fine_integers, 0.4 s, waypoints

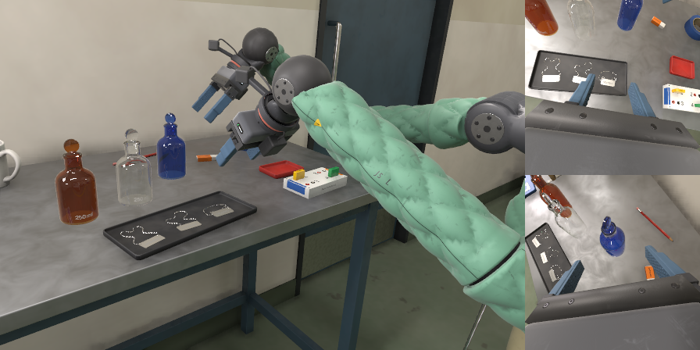R 638 -702 159, 65 -19 -74, -28 -96 0, 110. L 731 -427 138, 3 -71 -71, -100 -4 0, 60. Camera 1156 163 376, -59 -72 -35, -78 62 5
63821,-70210,15939,28071,-3991,10928,11000,73105,-42696,13835,17973,-17308,7439,6036

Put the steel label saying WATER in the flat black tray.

done
